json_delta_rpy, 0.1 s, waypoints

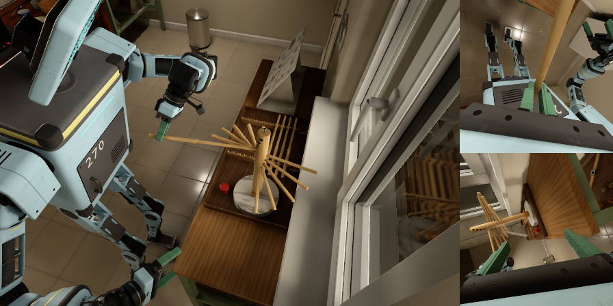R 404 -249 958, 42 83 -37, -17 -33 -93, 110. L 256 72 1132, -30 -51 -81, 12 -86 50, 12. Base. Camera 642 -460 1815, -17 60 -78, 96 27 -1

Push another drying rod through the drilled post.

{"right": {"position": {"x": 0.8, "y": -0.2, "z": -0.1}}, "left": {"position": {"x": 1.9, "y": 0.5, "z": 0.0}, "rotation": {"roll": 0.0, "pitch": -0.1, "yaw": 0.1}, "grip": 0.00}, "base": {"forward": 0.1, "left": -0.3, "turn_left": 0.0}}
